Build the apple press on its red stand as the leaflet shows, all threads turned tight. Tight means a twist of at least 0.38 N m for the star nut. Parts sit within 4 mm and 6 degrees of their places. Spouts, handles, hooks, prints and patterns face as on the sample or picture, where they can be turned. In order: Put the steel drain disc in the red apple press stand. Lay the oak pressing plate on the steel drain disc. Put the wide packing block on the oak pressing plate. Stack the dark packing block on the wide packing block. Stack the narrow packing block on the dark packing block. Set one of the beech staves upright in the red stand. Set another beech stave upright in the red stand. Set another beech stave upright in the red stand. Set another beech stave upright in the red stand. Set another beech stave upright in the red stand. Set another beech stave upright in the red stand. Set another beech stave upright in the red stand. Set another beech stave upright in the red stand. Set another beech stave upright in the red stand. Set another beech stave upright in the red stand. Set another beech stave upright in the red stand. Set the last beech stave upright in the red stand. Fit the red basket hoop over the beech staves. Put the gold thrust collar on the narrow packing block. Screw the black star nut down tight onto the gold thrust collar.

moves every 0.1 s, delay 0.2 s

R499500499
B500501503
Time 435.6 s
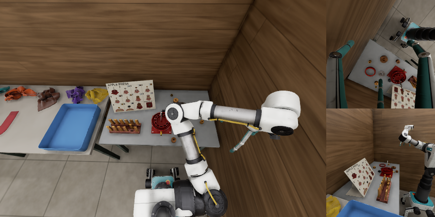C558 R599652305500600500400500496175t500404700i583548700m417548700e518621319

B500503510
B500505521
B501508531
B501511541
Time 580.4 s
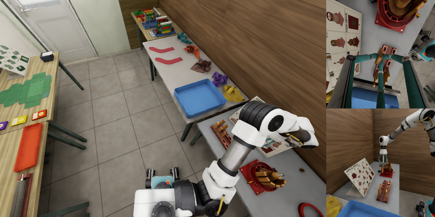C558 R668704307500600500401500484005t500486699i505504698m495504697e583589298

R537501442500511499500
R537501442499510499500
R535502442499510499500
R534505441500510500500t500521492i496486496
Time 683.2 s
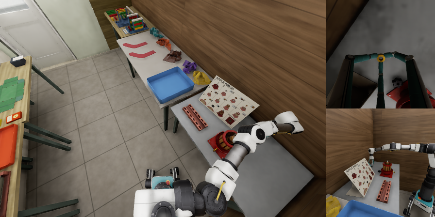C558 R702744339500600500427500431020t500485698i515509699m485509699e616651304

hold
R508507500
R502499503
Ri480489492m521489492
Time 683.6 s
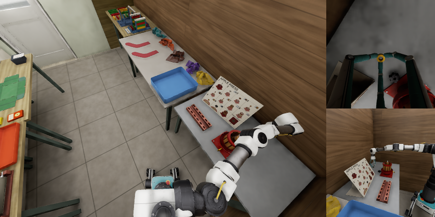C558 R706746338500600499427499432020t500485698i514509699m485508699e623656300

hold
R493495499
hold
hold
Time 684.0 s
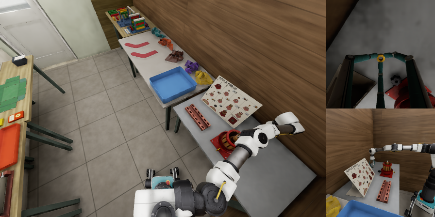C558 R704745339499600500427499432020t500485698i514509699m485509699e620655300

R497501496
hold
hold
R489492496500496499500
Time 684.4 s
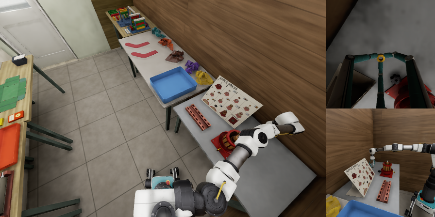C558 R705745339500600500427500432020t500485698i514509699m485509699e621655300

R480483493501491499500
R468472490501485499500
R460464487500481499500
R456460485499478500500
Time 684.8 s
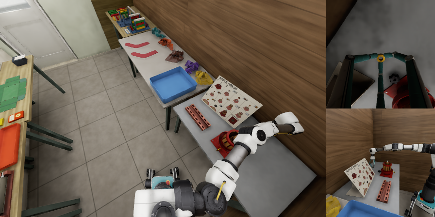C558 R702743338500600500430500429020t500485698i514509699m485509699e616651304

R454460485499477500500
R455460485499477500500
R455460485499477500500
R455460485499477500500i480488492
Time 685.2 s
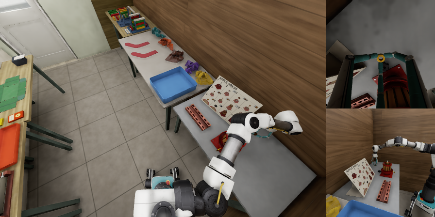C558 R688729333501600501451501413020t500485698i514509699m485509699e596628315

R455461485499477500500
R455461485499477501500
R455461485499477501500
R455462485500477501500
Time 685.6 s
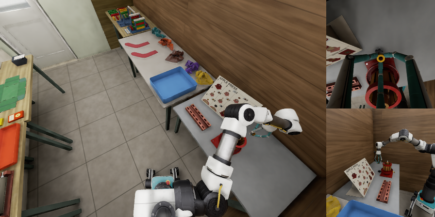C558 R675718329501600500473501404020t500485698i514509699m485509699e585616316

R454463486500477500500
R454464486500477500500
R454466486499477500500
R453470486499478501500
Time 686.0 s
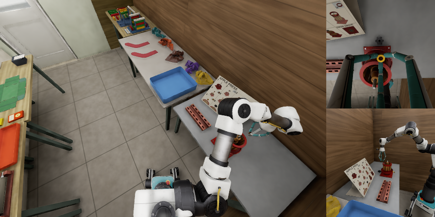C558 R660705325501600501500501400020t500485698i514508699m485509699e571602313

R453476487499481501500
R460487490499487501500
R470498494
R483506497500497501500
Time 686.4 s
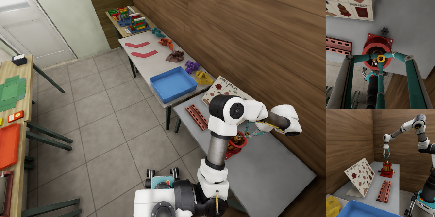C558 R645694320501600501525500403020t500485698i514508699m485509699e557591307

R492509498
hold
hold
R499501499
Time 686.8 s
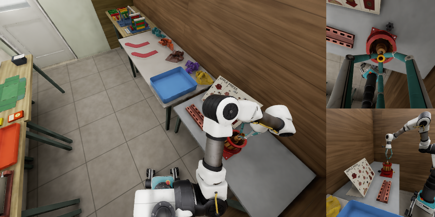C558 R638695319500600500531500405020t500485698i514508699m485509699e552589306

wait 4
R498500499
hold
hold
R499501499
R501503499
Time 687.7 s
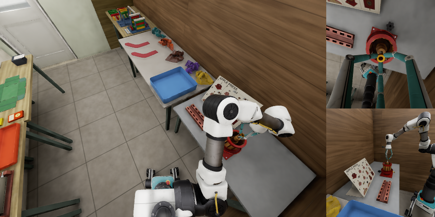C558 R638695319500600500531500405020t500485698i514508699m485509699e552589306

R501505499
R501507500
R500507500500500499500
R499507499
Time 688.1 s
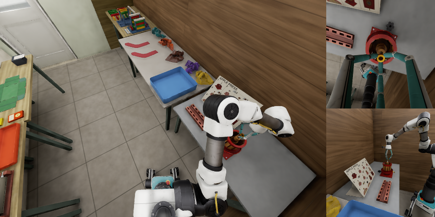C558 R638697319500600500531500405020t500485698i514508699m485509699e552590306

R499507499
R499507498
R499508499
R499508499
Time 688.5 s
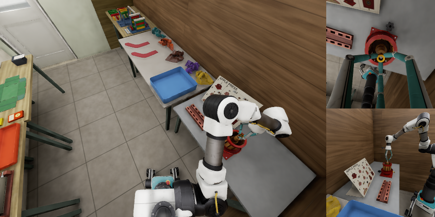C558 R638699319501600500531500405020t500485698i514508699m485509699e553591307

R499507499
R499507499
R499507499
R499508499
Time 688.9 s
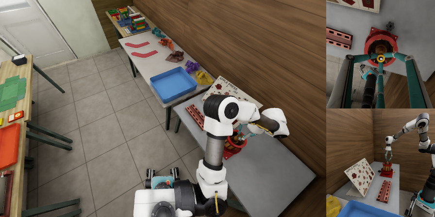C558 R639701319501600500531500405020t500485698i514508699m485509699e553591308

R498508498t500512496i479489491m520488491
R499508498
R499507499
R499507499
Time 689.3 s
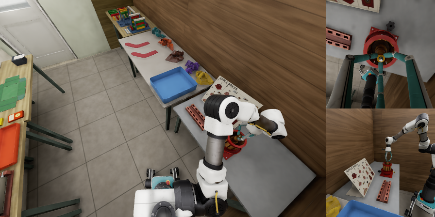C558 R638704319501600500531500405020t500484698i514508699m485508699e554592308

R499506499
hold
hold
hold
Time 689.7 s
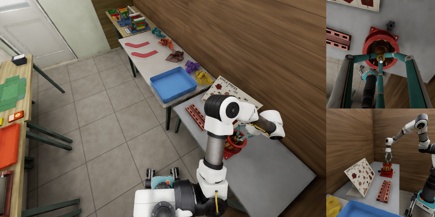C558 R639706319501600500531500405020t500484698i514508699m485508699e555593309

R499500499t500510497i484492494m515492494
R499499499t500503499i495497498m505497498
Rt500499500i501500500m499500500
R499497499t500499500i501501500m499500500
R498490499t500498500i501501500m499501500
R499483499t500498500i502501500m498501500
R504483498500498500500t500494500i505503500m495503500
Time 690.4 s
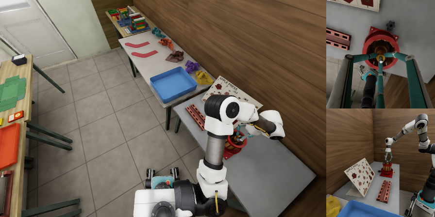C558 R639706319501600500531500405024t500482699i516509699m484509699e555593309

R513489497500495500500t500488500i510506500m490506500
R526500498500489500500t500484501i514508501m486508501
R539508501500484500500t500486501i512507501m488507501
R549515505500480500500i508504500
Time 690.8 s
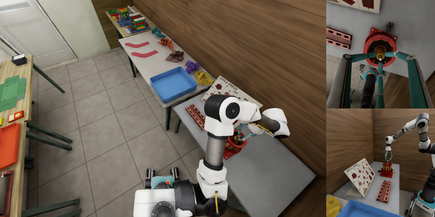C558 R640701319501600500533500406036t500476699i521512699m479512699e555591307

R552520509500478500500
R548528513500477500500
R540536514500477499500
R529546516500478499500
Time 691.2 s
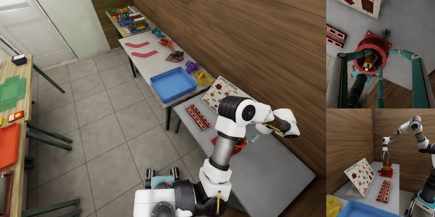C558 R655705321500600500552500415063t500462700i533519699m467519700e571594307

R520555517501479499500
R513561517501481499500
R509562515501485499500
R505553511501490499500
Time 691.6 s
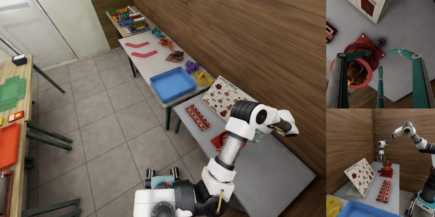C558 R667722327500600499574500433064t500462700i533519699m467519700e588605308

R502542507
R500528503501498500500
R499518500
R499509499
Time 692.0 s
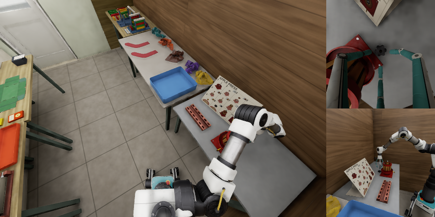C558 R669739331500600500582500442064t500462700i533519699m467519700e595614310

hold
hold
hold
R499510499
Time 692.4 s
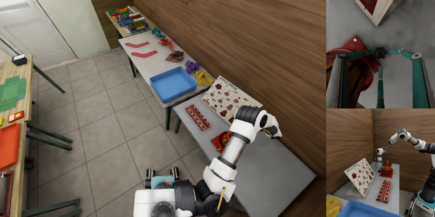C558 R669742331500600500582500442064t500462700i533519699m467519700e596615310

R499520499
R499528499
R499529499
R499525499
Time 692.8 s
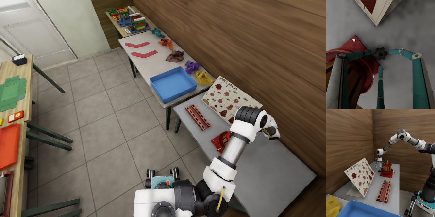C558 R669747331500600500582500442064t500462700i533519699m467519700e597618310

R499519499
hold
hold
hold
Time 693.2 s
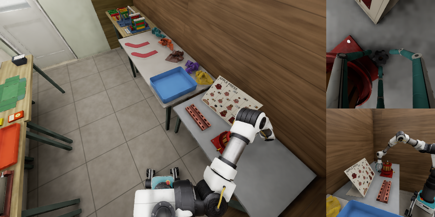C558 R669754331500600500582500442064t500462700i533519699m467519700e599621311

hold
Rt500505500i496498500m505498500
hold
Rt500505500i496498500m505497500
Rt500505500i496498500m505497500
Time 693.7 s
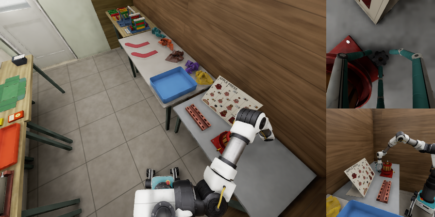C558 R669755331500600500582500442059t500464700i532518699m469518700e600622311

Rt500505500i496498500m505497500
Rt500505500i496498500m505497500
Rt500505500i496498500m505497500
Rt500505500i496498500m505497500
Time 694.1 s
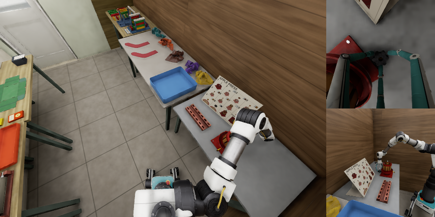C558 R669755331500600500582500442047t500471700i527516699m475514700e600622311

Rt500505500i496498500m505497500
Rt500501500i496498500m501499500
Ri496497500
Rt500510497i490494497m512492496
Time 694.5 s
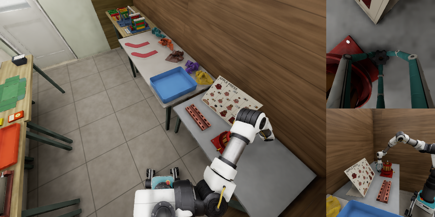C558 R669755331500600500582500442038t500475700i523513700m479512700e600622311

Rt500520494i479488493m525486491
Rt500524492i475485490m529484488
R499496499i474485490m529484488
R499489499t500521493i474484489m528483488
R499480499
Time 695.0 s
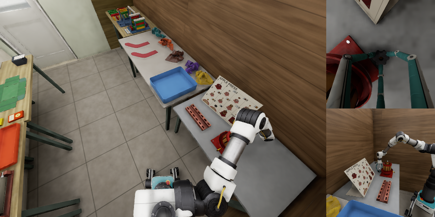C558 R669755331500600500582500442033t500478699i521513699m481512700e600622311

R498472498
R498470499
R498474499t500522493i472483488m529482487
R499482499t500524492i470481487m531481486
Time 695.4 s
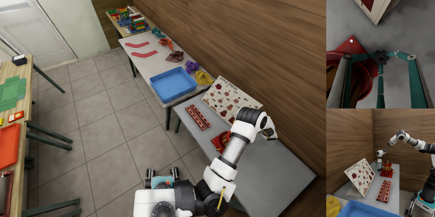C558 R668747331500600500582500442033t500478699i521513699m481512700e597617310

R499491499499500500500
hold
hold
hold
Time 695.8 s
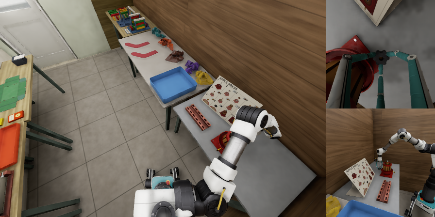C558 R668742331500600500582500442033t500478699i521513699m481512699e596615310

hold
R499487498500501500500
R498472498e493491499
R496453497501502500500e485480497
R494440496501503500500
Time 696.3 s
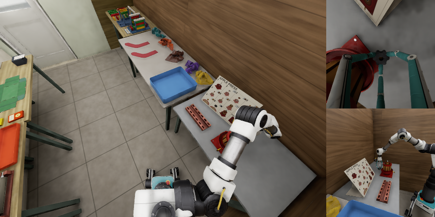C558 R668741331500600499581499442033t500478699i521513699m481512699e594613309

R490433494500503500500
R487431492500503500500
R479433490500504500500
R471436487500504500500
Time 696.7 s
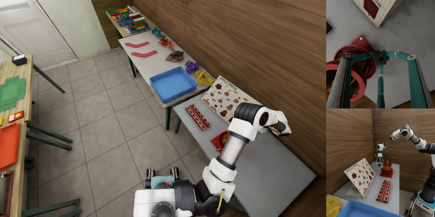C558 R667721330500600500580500439033t500478699i521513699m481512699e586602307

R462441484499504500500
R454448482499503500500
R448458480499503501500
R446469480500503501500
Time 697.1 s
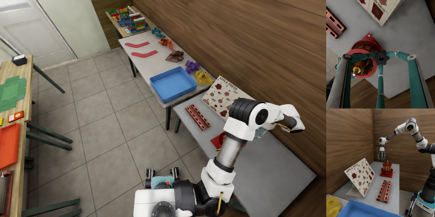C558 R659702327501600501577500436033t500478699i521513699m481512699e575592304

R453483483
R465496487
R480505492
R491509496
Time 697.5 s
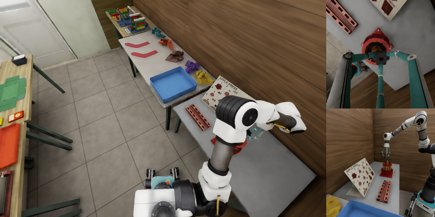C558 R641690320501600500575500434033t500478699i521513699m481512699e556582298

R497508498
hold
R499502499500501500500
hold
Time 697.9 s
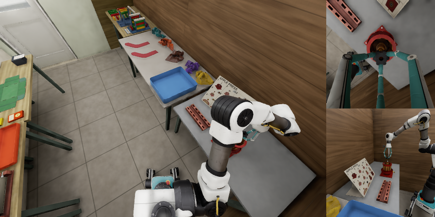C558 R638692319500600500575500434033t500478699i521513699m481512699e555582298

Rt500523493i470480486
hold
R499500499
R499502500
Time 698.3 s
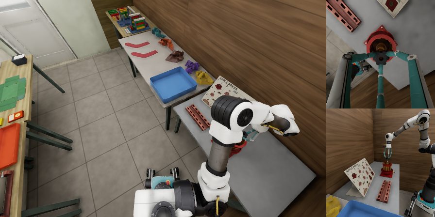C558 R638693319500600500574500433033t500478699i521513699m481511699e555582298

R499505500
R499507500
R499507499
R499507499
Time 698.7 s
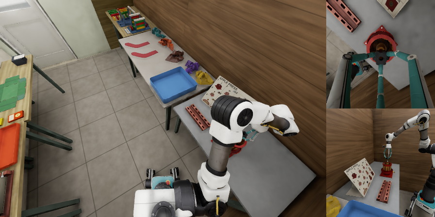C558 R638693319500600500574500433033t500478699i521513699m481511699e556582298

R499507498
R499508499
R499508499
R499500499
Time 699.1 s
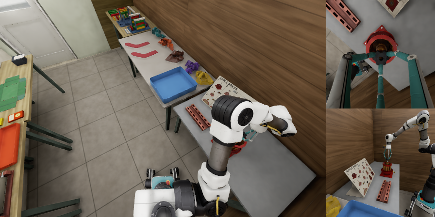C558 R638696319500600500574500433033t500478699i521513699m481511699e557583299

hold
hold
hold
hold
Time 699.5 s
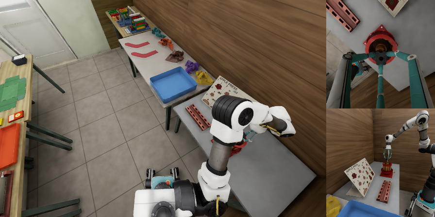C558 R638696319500600500574500433033t500478699i521513699m481511699e557583299

hold
R498499500
R498499499
hold
R498501498500499500500
R498504498
R499506498
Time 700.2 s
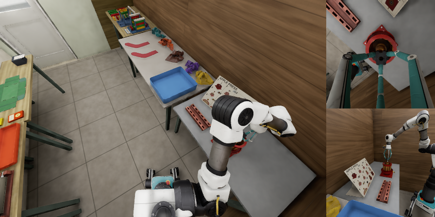C558 R638696319500600500574500433033t500478699i521513699m481511699e556583299

R499508499
R499506499
hold
hold
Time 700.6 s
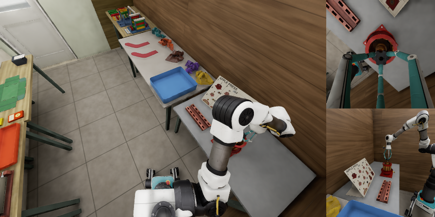C558 R638697319500600500575500434033t500478699i521512699m481511699e557583299

hold
R498500499501522500500
R498500499501544500500
R498500499500562500500
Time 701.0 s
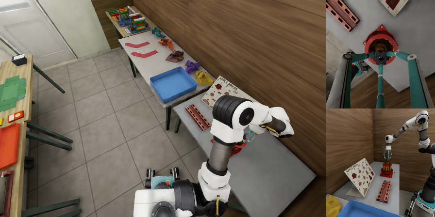C558 R638698319500600500574500433033t500478699i521512699m481511699e557584300

R499500500500567500500
R499500499500568500500
R499500499500569500500
R499500498500569500500i468482486m529481487
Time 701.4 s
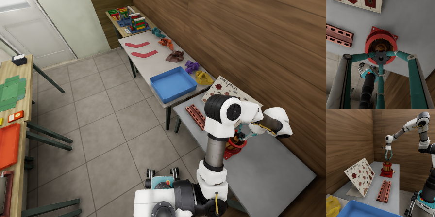C558 R638698319500600500526500403033t500477699i522512699m482512699e552590306

R499500498500569500500
R499500498500569500500
R498500498500569500500e497529518
R498500498500569500500
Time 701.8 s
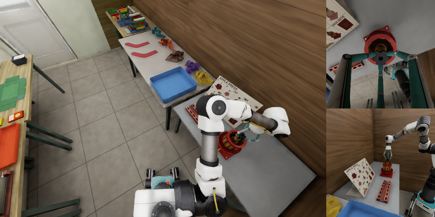C558 R638698319500600500449500414033t500477699i521512699m481511699e548601314

R498500498500569500500
R498500498500569500500e500525513
R498500498500569500500
R498500498501569500500
